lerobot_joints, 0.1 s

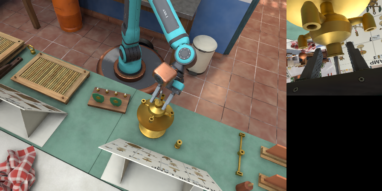R joints -45 -2 111 -57 55 88, 632 350 203, 76 -21 -61, 26 97 0, 48. Camera 1095 395 890, -56 -14 -81, -34 94 8
{"j1.pos": -44.7, "j2.pos": -1.8, "j3.pos": 110.6, "j4.pos": -56.7, "j5.pos": 54.9, "j6.pos": 87.6, "grip.pos": 44}

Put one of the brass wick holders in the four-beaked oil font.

{"j1.pos": -45.5, "j2.pos": -2.7, "j3.pos": 109.1, "j4.pos": -54.8, "j5.pos": 56.8, "j6.pos": 85.5, "grip.pos": 31}
